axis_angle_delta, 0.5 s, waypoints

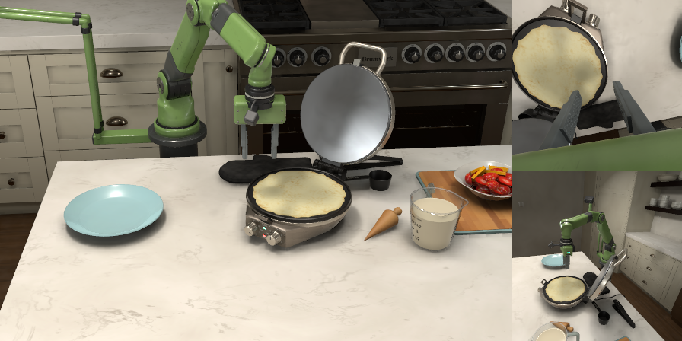R 435 202 1067, 0 0 -100, -4 -100 0, 54. Camera 1797 90 1770, -88 7 -48, 8 100 0

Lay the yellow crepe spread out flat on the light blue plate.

position: 2.0 2.4 -1.9; rotation: 0.00 0.00 -1.00 0.5
